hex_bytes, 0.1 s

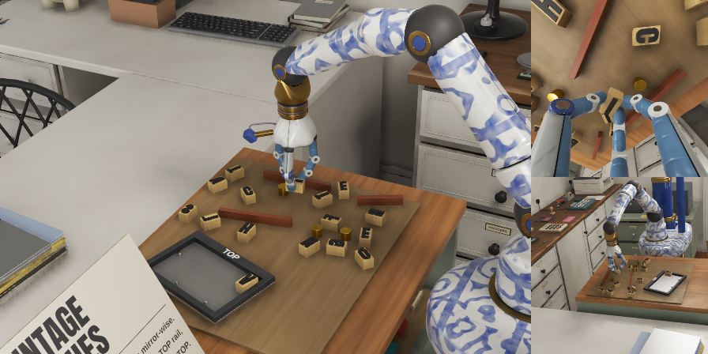R 19 918 1424, 0 100 0, 28 0 96, 19, tips 0 -29 147, 11 4 146, -9 5 147. Base. Camera 988, -2 54 84, 100 5 0

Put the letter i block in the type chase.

86A6DF7F67FF8006CDF89800800800800800800800800800800800800
